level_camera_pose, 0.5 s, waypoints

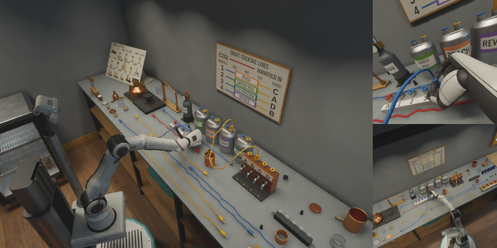R -36 1179 1419, -21 56 80, 95 -7 29, 2, tips 29 49 151, 27 80 155, 9 64 89, -15 60 80, -31 59 72. Base. Camera 2029, -4 61 79, 100 6 0
R491795605479556580595493529002t500500500i500500500m500500500r500500500l500500500 B500500500

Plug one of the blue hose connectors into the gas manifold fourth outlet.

R491796604479556580595494529000t500528485i506471481l501500500
